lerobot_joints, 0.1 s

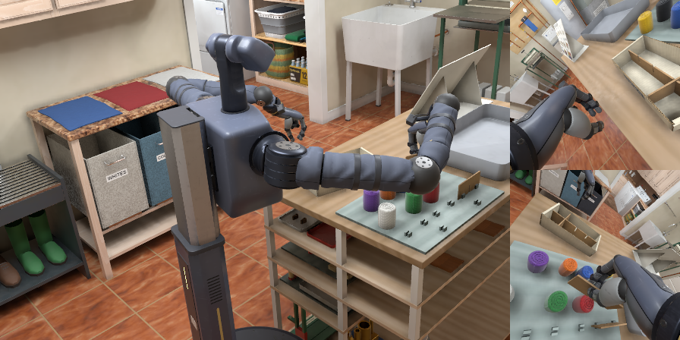R joints 80 38 -68 78 103 -76 -44, 597 -141 188, 1 0 -100, 17 99 0, 0, tips 15 38 124, 23 53 125, 7 53 125, -10 42 57, -21 40 52. L joints 76 91 -86 130 55 -51 48, 450 348 122, 6 -2 -100, -100 6 -6, 15, tips 15 -32 125, 24 -61 126, 6 -62 126, -10 -40 66, -22 -39 59. Torso joints 673. Base. Camera -542 -1297 973, 39 80 -45, 87 -48 -9
{"right_j1.pos": 80.1, "right_j2.pos": 37.9, "right_j3.pos": -68.2, "right_j4.pos": 78.0, "right_j5.pos": 103.4, "right_j6.pos": -75.7, "right_j7.pos": -43.6, "right_grip.pos": 0, "right_thumb_x.pos": 15.3, "right_thumb_y.pos": 38.5, "right_thumb_z.pos": 123.9, "right_index_x.pos": 23.3, "right_index_y.pos": 53.2, "right_index_z.pos": 125.0, "right_middle_x.pos": 6.8, "right_middle_y.pos": 52.6, "right_middle_z.pos": 125.4, "right_ring_x.pos": -10.1, "right_ring_y.pos": 41.6, "right_ring_z.pos": 56.8, "right_little_x.pos": -21.4, "right_little_y.pos": 40.2, "right_little_z.pos": 51.9, "left_j1.pos": 76.4, "left_j2.pos": 90.6, "left_j3.pos": -85.7, "left_j4.pos": 130.2, "left_j5.pos": 55.3, "left_j6.pos": -51.5, "left_j7.pos": 48.5, "left_grip.pos": 16, "left_thumb_x.pos": 14.9, "left_thumb_y.pos": -31.6, "left_thumb_z.pos": 124.9, "left_index_x.pos": 23.5, "left_index_y.pos": -61.3, "left_index_z.pos": 126.0, "left_middle_x.pos": 6.4, "left_middle_y.pos": -62.2, "left_middle_z.pos": 125.6, "left_ring_x.pos": -9.7, "left_ring_y.pos": -40.1, "left_ring_z.pos": 66.0, "left_little_x.pos": -21.5, "left_little_y.pos": -39.0, "left_little_z.pos": 59.4, "t1.pos": 673.2, "forward.pos": 0.0, "left.pos": 0.0, "turn_left.pos": 0.0}

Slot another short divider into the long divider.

{"right_j1.pos": 81.1, "right_j2.pos": 37.8, "right_j3.pos": -70.3, "right_j4.pos": 86.3, "right_j5.pos": 97.1, "right_j6.pos": -68.7, "right_j7.pos": -26.1, "right_grip.pos": 0, "right_thumb_x.pos": 16.8, "right_thumb_y.pos": 50.4, "right_thumb_z.pos": 119.9, "right_index_x.pos": 22.1, "right_index_y.pos": 47.7, "right_index_z.pos": 122.9, "right_middle_x.pos": 5.5, "right_middle_y.pos": 46.8, "right_middle_z.pos": 122.1, "right_ring_x.pos": -10.4, "right_ring_y.pos": 41.8, "right_ring_z.pos": 56.6, "right_little_x.pos": -20.9, "right_little_y.pos": 40.2, "right_little_z.pos": 51.7, "left_j1.pos": 76.7, "left_j2.pos": 95.7, "left_j3.pos": -85.1, "left_j4.pos": 124.9, "left_j5.pos": 64.1, "left_j6.pos": -46.7, "left_j7.pos": 36.3, "left_grip.pos": 16, "left_thumb_x.pos": 14.9, "left_thumb_y.pos": -31.4, "left_thumb_z.pos": 124.9, "left_index_x.pos": 23.5, "left_index_y.pos": -61.3, "left_index_z.pos": 126.0, "left_middle_x.pos": 6.4, "left_middle_y.pos": -62.1, "left_middle_z.pos": 125.6, "left_ring_x.pos": -9.8, "left_ring_y.pos": -40.1, "left_ring_z.pos": 66.1, "left_little_x.pos": -21.3, "left_little_y.pos": -39.0, "left_little_z.pos": 59.4, "t1.pos": 673.0, "forward.pos": 0.0, "left.pos": 0.0, "turn_left.pos": 0.0}
